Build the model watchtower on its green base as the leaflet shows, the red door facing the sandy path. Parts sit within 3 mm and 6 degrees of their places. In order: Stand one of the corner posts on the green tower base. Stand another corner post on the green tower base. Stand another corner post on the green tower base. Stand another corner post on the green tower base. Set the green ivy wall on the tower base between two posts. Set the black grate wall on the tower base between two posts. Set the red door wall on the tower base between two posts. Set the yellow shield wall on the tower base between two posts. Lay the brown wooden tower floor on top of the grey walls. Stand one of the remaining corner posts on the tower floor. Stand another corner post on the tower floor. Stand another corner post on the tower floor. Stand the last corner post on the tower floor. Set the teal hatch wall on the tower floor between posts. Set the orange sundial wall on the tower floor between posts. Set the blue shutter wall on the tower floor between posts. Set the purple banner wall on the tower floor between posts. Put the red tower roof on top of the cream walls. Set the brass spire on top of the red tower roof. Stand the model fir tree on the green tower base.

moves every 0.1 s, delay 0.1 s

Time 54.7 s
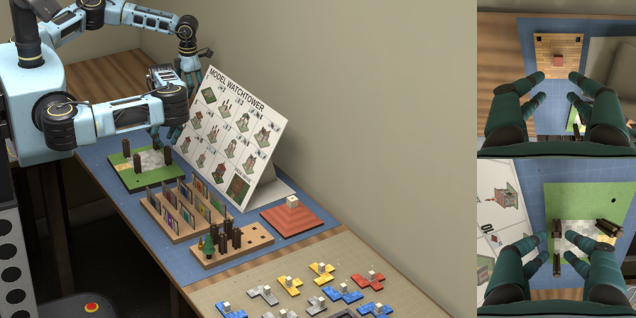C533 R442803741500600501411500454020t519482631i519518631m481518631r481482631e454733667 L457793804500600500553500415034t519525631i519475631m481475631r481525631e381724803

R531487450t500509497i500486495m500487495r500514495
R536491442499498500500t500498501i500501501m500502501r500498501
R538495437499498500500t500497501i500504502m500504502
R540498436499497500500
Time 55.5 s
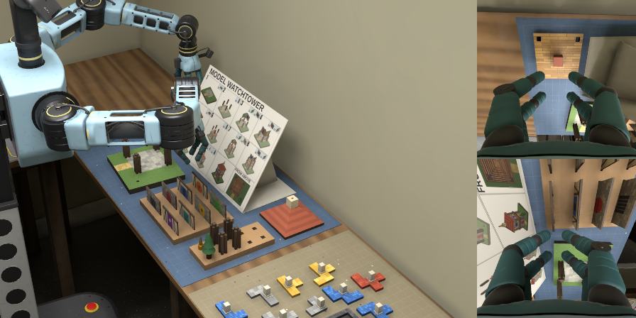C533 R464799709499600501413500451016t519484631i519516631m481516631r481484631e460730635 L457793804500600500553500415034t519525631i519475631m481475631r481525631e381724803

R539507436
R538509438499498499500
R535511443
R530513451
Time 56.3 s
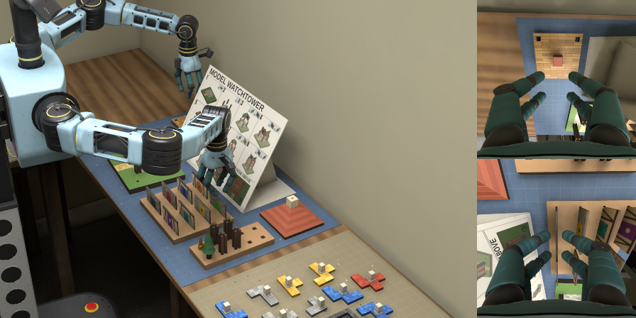C533 R483805679500600500415500448016t519484631i519516631m481516631r481484631e454732611 L457793803500600500553500415034t519525631i519475631m481475631r481525631e381724803

hold
hold
hold
hold
hold
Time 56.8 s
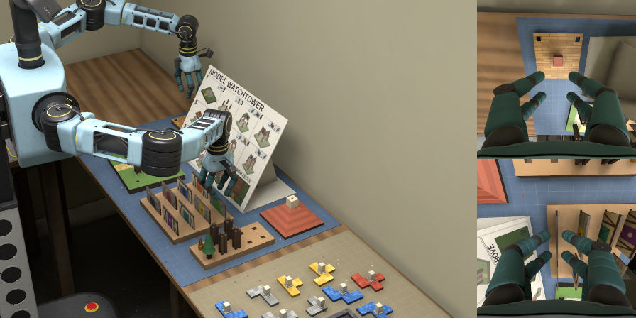C533 R484807678500600500414500448016t519484631i519516631m481516631r481484631e453733610 L457793803500600500553500415034t519525631i519475631m481475631r481525631e381724803

hold
hold
R498499501
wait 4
R499508500
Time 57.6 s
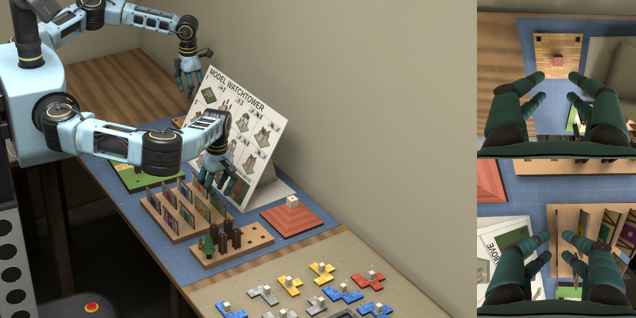C533 R484807679500600500414500448016t519484631i519516631m481516631r481484631e454733610 L457793803500600500553500415034t519525631i519475631m481475631r481525631e381724803

R499517500
R498525499
R499526499t500504500i500495500m500495500r500505500
R499520499500499500500
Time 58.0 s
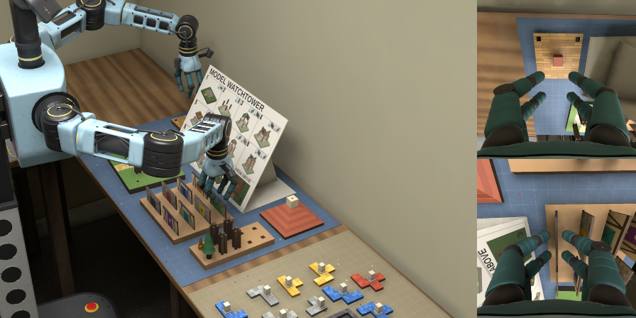C533 R484812679500600500414500448016t519484631i519516631m481516631r481484631e454734611 L457793803500600500553500415034t519525631i519475631m481475631r481525631e381724803

R499512500t500505500i500495500m500495500r500505500
R498506500t500505500i500495500m500495500r500505500
Rt500505500i500495500m500495500r500505500
Rt500505500i500495500m500495500r500505500
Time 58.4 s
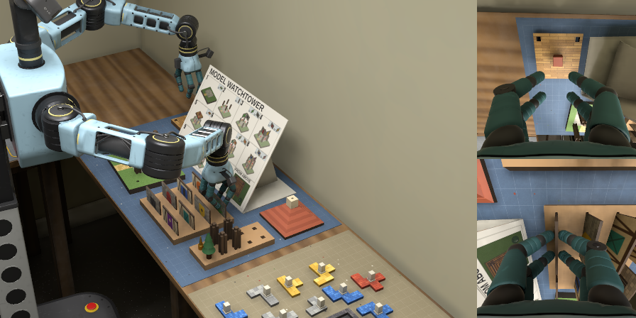C533 R483816679500600500415500447003t519490631i519510631m481510631r481490631e454736612 L457793803500600500553500415034t519525631i519475631m481475631r481525631e381724803

Rt500501500i500499500m500499500r500501500
Rt500512494i500481490m500481490r500519490
Rt500523485i500465475m500465475r500534475
Rt500530478i500458461m500458461r500542461
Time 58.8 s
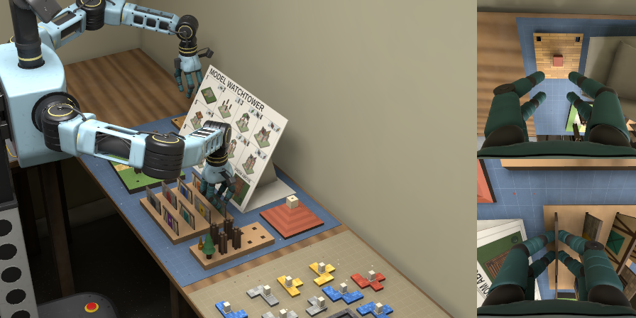C533 R483816679500600500415500447000t519493631i519507631m481507631r481493631e454736612 L457793803500600500553500415034t519525631i519475631m481475631r481525631e381724803

Rt500528479i500459462m500459462r500541463
R499494500t500527481m500459463
R499486500i500459463
R498474501500499500500t500527481
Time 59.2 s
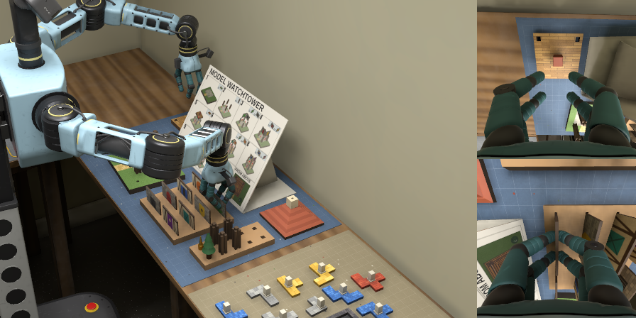C533 R483816679500600500415500447000t519494629i519507630m481506630r481494630e454736612 L457793803500600500553500415034t519525631i519475631m481475631r481525631e381724803

R497461503500497500500
R491449510500492500500e500480501
R484442519500486500500
R475442530500479500500
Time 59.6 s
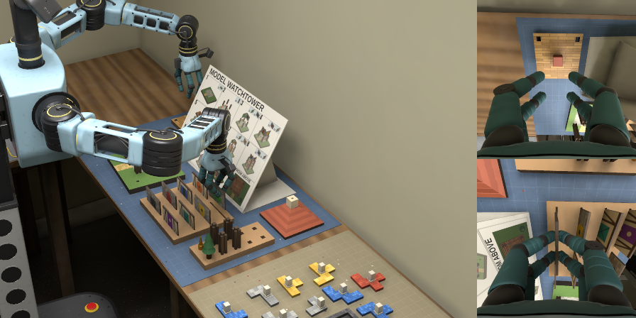C533 R482804680500600500417500444000t519494629i519507630m481506630r481494630e454733611 L457793803500600500553500415034t519525631i519475631m481475631r481525631e381724803

R467448540500473500500
R460456548500468500500
R456466553500465500500
R453474556500462501500
